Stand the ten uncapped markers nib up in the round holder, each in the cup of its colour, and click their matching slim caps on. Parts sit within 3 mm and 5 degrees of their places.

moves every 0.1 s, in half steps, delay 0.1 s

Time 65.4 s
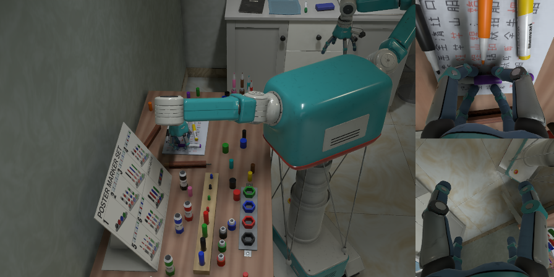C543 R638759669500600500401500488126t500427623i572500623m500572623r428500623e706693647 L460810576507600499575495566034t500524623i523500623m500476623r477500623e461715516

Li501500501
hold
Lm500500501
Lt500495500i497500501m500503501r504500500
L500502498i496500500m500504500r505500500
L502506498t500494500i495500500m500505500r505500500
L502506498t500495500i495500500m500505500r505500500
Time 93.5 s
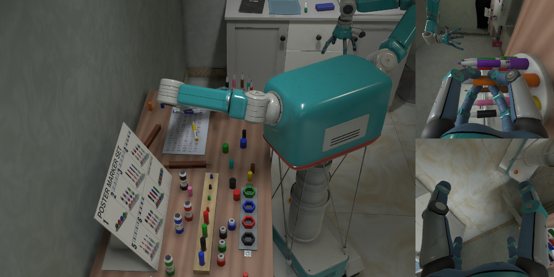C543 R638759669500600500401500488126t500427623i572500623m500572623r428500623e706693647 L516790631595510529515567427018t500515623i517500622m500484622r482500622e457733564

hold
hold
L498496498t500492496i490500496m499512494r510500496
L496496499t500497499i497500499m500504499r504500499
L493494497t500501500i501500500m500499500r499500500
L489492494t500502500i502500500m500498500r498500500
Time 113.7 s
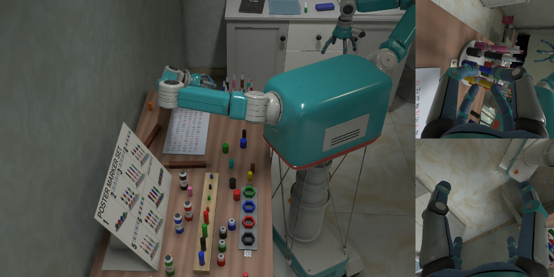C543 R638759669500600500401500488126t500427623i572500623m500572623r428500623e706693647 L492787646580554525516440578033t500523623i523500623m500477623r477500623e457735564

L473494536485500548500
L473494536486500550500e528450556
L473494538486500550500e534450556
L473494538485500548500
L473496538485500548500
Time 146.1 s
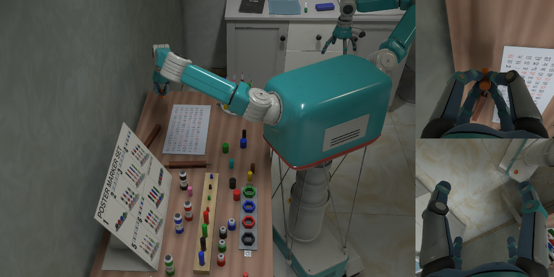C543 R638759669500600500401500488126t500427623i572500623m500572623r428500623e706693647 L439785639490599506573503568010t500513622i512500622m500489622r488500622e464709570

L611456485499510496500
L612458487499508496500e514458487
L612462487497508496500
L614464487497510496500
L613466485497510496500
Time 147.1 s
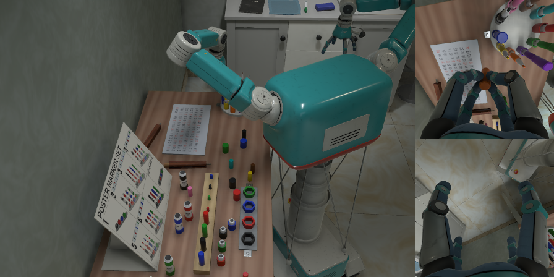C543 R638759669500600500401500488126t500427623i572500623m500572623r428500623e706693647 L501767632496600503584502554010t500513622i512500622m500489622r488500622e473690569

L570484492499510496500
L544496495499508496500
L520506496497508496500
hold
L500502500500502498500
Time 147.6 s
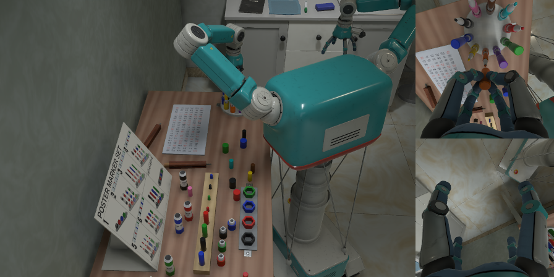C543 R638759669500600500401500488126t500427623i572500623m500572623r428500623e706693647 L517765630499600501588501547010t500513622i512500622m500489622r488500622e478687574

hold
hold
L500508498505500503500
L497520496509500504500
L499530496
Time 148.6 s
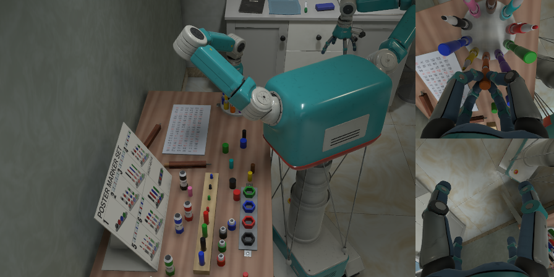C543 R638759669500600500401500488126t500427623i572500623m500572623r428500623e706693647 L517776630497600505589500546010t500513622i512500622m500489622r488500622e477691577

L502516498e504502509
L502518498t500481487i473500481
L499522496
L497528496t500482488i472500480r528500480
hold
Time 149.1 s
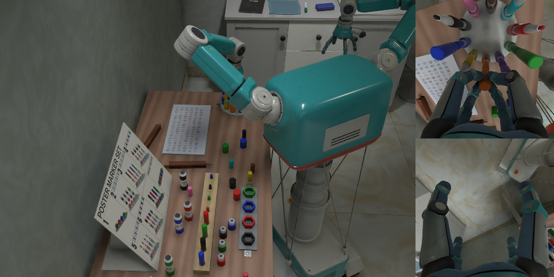C543 R638759669500600500401500488126t500427623i572500623m500572623r428500623e706693647 L517779631497600507589500546010t500512621i512500622m500489621r488500621e478691579

L497526495
hold
hold
L497516495t500490495i484500491m500515492r515500492
L497508495t500500501i499500500m500501500r501500500
L497500496t500501500i501500500m500499500r499500500
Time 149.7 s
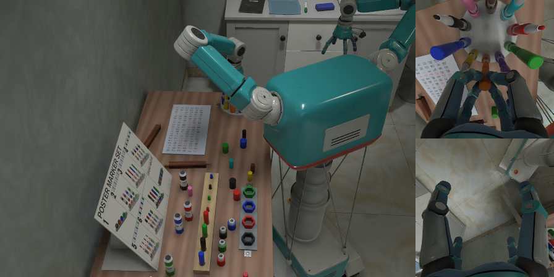C543 R638759669500600500401500488126t500427623i572500623m500572623r428500623e706693647 L517778631497600506589500546012t500513622i513500622m500488622r487500622e478691578

L499490496t500502500i502500500m500498500r498500500
L499476496t500503499i503500499m500497499r497500499
L497460496t500506500i507500500m500493500r494500500
L486450482t500507501i508500501m500493501r493500501
L470446465t500505501i506500501m500494501
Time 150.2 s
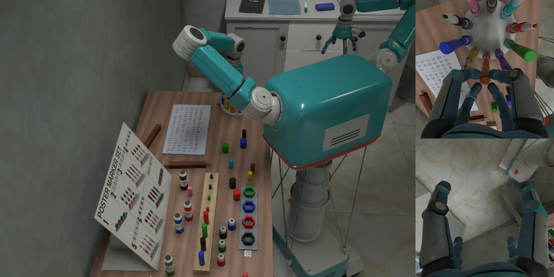C543 R638759669500600500401500488126t500427623i572500623m500572623r428500623e706693647 L515771629497600505589500546025t500520622i519500622m500482622r481500622e476689573

L450452443m500496501e468490415
L436462427500498500500r498500501e462500395
L430468418498490500500e462512385
L428470417498480498500
L428472419498474498500
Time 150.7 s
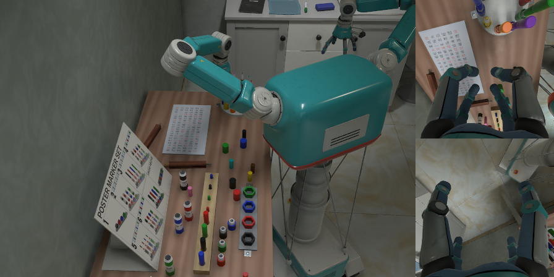C543 R638759669500600500401500488126t500427623i572500623m500572623r428500623e706693647 L501762612497600505586500550031t500522623i522500623m500478623r478500623e469689552

L428476419496470499500
L428478419496470499500
L429480421498470498500
L437482431498468498500
L450486445496470499500
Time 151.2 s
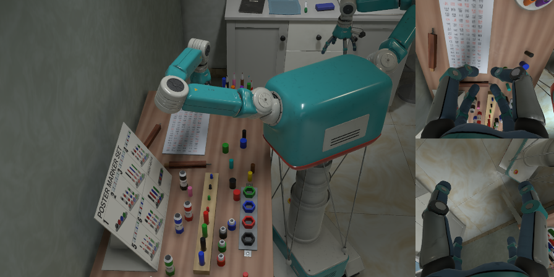C543 R638759669500600500401500488126t500427623i572500623m500572623r428500623e706693647 L481757590499600502569499572031t500522623i522500623m500478623r478500623e464703521

L468490462496476499500
L479494476498482498500
L489496488498488500500
hold
hold
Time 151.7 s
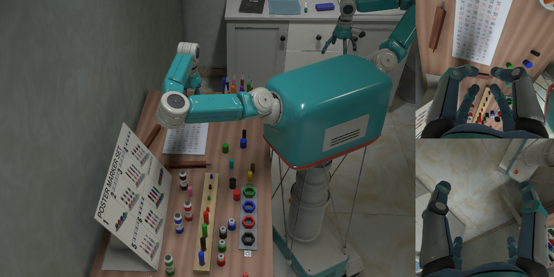C543 R638759669500600500401500488126t500427623i572500623m500572623r428500623e706693647 L474755582500600500555500583031t500522623i522500623m500478623r478500623e465711511

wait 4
L500498500
hold
hold
B500500501
B498500505
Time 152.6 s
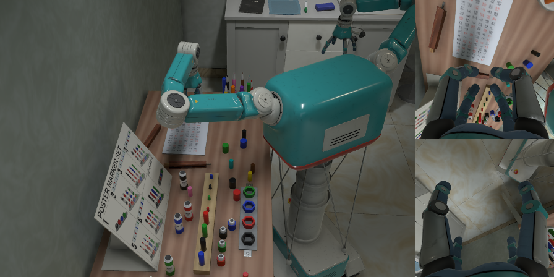C543 R638759669500600500401500488126t500427623i572500623m500572623r428500623e706693647 L474755583500600500556500583031t500522623i522500623m500478623r478500623e464711511

B495500513
B492500523
R501496496 B489500532
L501498496 B486501541
R498498500 B483502549
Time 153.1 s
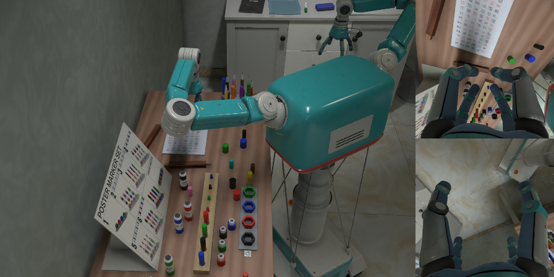C543 R633759668500600500402500481126t500427623i572500623m500572623r428500623e703693650 L476755570500600500550500587031t500522623i522500623m500478623r478500623e469711501

B480503559
B478503569
L500498498 B475504580
R498498500 L500498498 B474505590
B472505601
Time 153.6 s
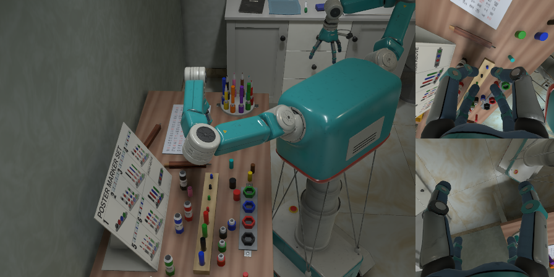C543 R620759663500600500407500464126t500427623i572500623m500572623r428500623e693693657 L483755539500600500534500594031t500522623i522500623m500478623r478500623e488711471

L500498498 B471506608
R500498498500498500500 B470507611
B470508611
B470510612
B470510611
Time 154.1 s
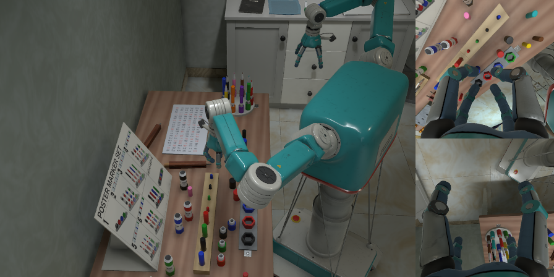C543 R597759650500600500423500436126t500427623i572500623m500572623r428500623e666693668 L505755490500600500503500600031t500522623i522500623m500478623r478500623e535711424

B470512610
B471513605
B472515601
B474516595
B476518589
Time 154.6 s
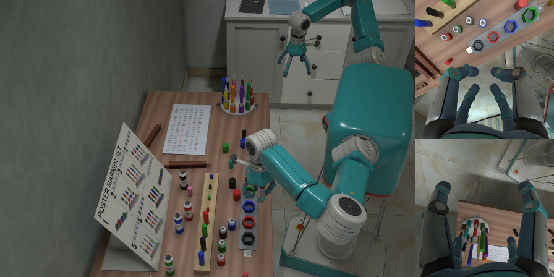C543 R582759636500600500441500419126t500427623i572500623m500572623r428500623e647693671 L532755458500600500478500598031t500522623i522500623m500478623r478500623e573711404

B478519583
B480520576
B483521567
R500498502 B486522558
R500498502500502500500 L498498500 B489523546
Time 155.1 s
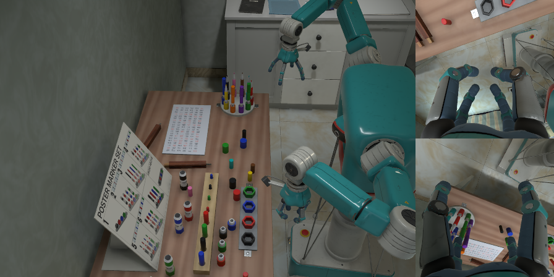C543 R572759624500600500457500410126t500427623i572500623m500572623r428500623e626693669 L556755439500600500460500592031t500522623i522500623m500478623r478500623e611711393

L498498502 B493524531
hold
R500498500 L498498500
hold
L502496502
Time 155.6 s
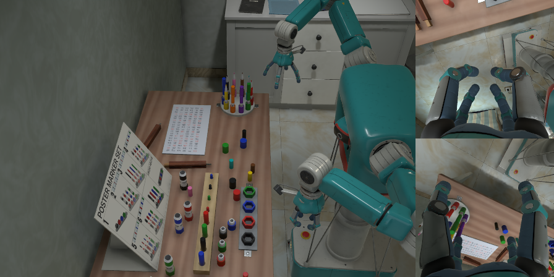C543 R568759620500600500461500408126t500427623i572500623m500572623r428500623e621693669 L562755435500600500455500590031t500522623i522500623m500478623r478500623e619711391

R502498500
hold
hold
hold
hold
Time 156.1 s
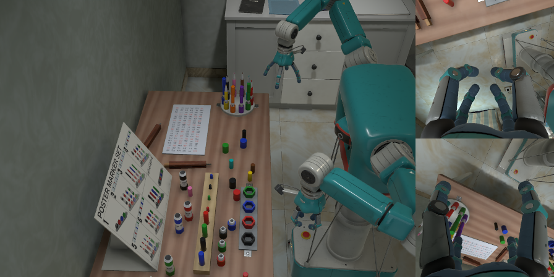C543 R568759620500600500462500408126t500427623i572500623m500572623r428500623e621693669 L562755435500600500455500589031t500522623i522500623m500478623r478500623e619711392

R488502490500506500500t500502500i499500500m500499500r501500500 B500500500
R473510477500514500500t500510500i490500500m500490500r510500500
R454516463500516500500t500512500i488500500m500488500r512500500
R439522451500516500500t500510499i489500499m500489499r511500499
R424530440500518500500t500507499i490500499m500490499r510500499
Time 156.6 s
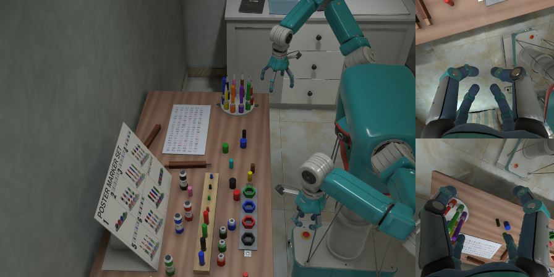C543 R559763613500600500452500412108t500439623i560500623m500560623r440500623e609689661 L563755435500600500455500589031t500522623i522500623m500478623r478500623e620711392

R415538432500518500500t500506500i489500500m500489500r511500500e399490423
R412546428500516502500t500505500i488500500m500488500r512500500e400502418
R414552430500516502500t500506500i488500500m500488500r512500500e406518421
R419556435498516502500t500507500i488500500m500488500r512500500e415532423
R427556441498516502500t500508500i488500500m500488500r512500500e428538429
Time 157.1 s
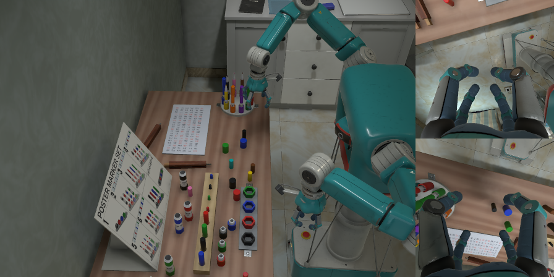C543 R536777594500600500438500421082t500449623i544500623m500544623r456500623e582692640 L563755435500600500455500589031t500522623i522500623m500478623r478500623e620711391

R447552458500516502500t500509500i488500500m500488500r512500500
R468550474500516500500t500509500i488500500m500488500r512500500
R485540489498516500500t500511500i488500500m500488500r512500500
R495526497498516502500t500512500i489500500m500489500r511500500
R502512500500510502500t500512500i495500500m500495500r505500500
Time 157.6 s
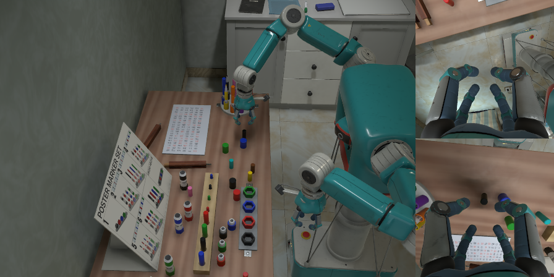C543 R527789587501600500428500431053t500462623i529500623m500529623r471500623e573699631 L562755435500600500455500589031t500522623i522500623m500478623r478500623e620711391

Rt500512500i496500500m500496500r504500500
Rt500503499i494500498m500494498r506500498
Rt500511495i479500491m500479491r521500491
Rt500502499i497500499m500497499r503500499
Rt500511497i489500495m500489495r511500495
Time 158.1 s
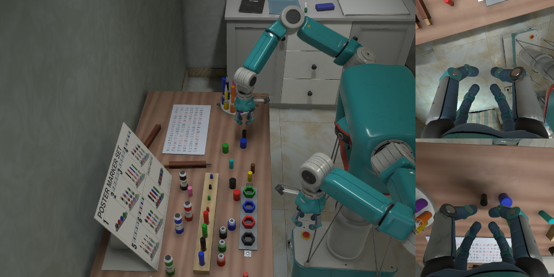C543 R527790587500600500426500433023t500477621i514500619m500514619r486500619e573700631 L563755435500600500455500589031t500522623i522500623m500478623r478500623e620711392

R502506502t500499503i510500504m500510504r490500504
R502522502t500502500i497500499m500497499r503500499
R502536502t500496503i510500504m500510504r490500504
R502546502e486522491
R502548500e485522487
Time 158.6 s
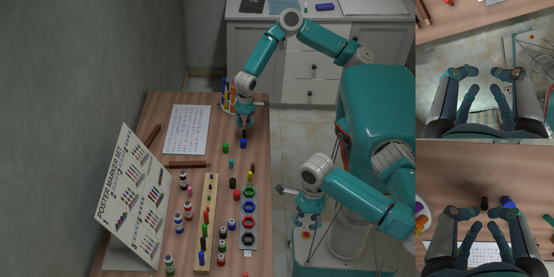C543 R528797588500600500426500433028t500478623i519500622m500519622r481500622e571703630 L562755435500600500455500589031t500522623i522500623m500478623r478500623e620711392

R502542500t500499500
R502532500
R502522500
R500512500
R500504500
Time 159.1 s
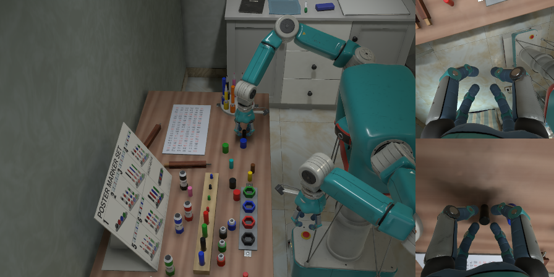C543 R528806588500600500426500433032t500477623i522500623m500522623r478500623e569708628 L563755435500600500455500589031t500522623i522500623m500478623r478500623e620711392

hold
hold
hold
R502500500t500505500i495500500m500495500r505500500
R502502500
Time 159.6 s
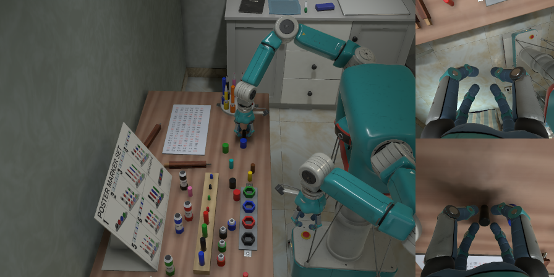C543 R528806588500600500426500433032t500477623i522500623m500522623r478500623e568708628 L563755435500600500455500589031t500522623i522500623m500478623r478500623e620711392

Rt500505500i495500500m500495500r505500500
Rt500505500i495500500m500495500r505500500
Rt500505500i495500500m500495500r505500500
Rt500505500i495500500m500495500r505500500
Rt500505500i495500500m500494500r506500500
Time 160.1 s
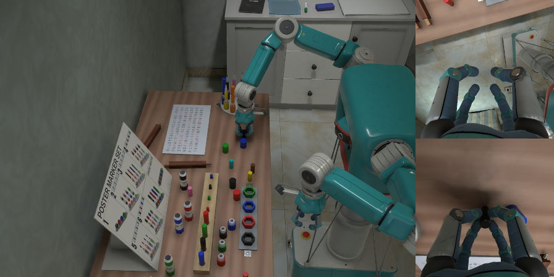C543 R528807588500600500426500433016t500486623i515500623m500515623r485500623e568709628 L563755435500600500455500589031t500522623i522500623m500478623r478500623e620711392

R502492500t500500499i499500500m500499500r506500500
R502476500t500505497i492500496m500492496r507500496
R500460502t500513492i480500488m500480487r519500488
R498438509500506500500t500520487i471500479m500471479r527500479e518464511
R498422519500512500500t500521486i469500477m500470478r529500478e526456515
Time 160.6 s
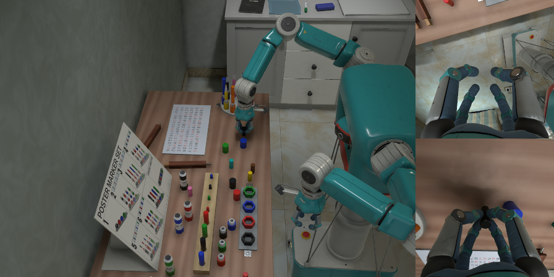C543 R528801588500600500426500433012t500488622i513500623m500513623r489500623e570706629 L562755435500600500455500589031t500522623i522500623m500478623r478500623e620711392

R492414540500516500500r528500479e533458530
R488412560500516500500t500520487r527500480e537466541
R483414569500516500500e537472541
R484418573500516500500e536476536
R483422575500516500500e533480532
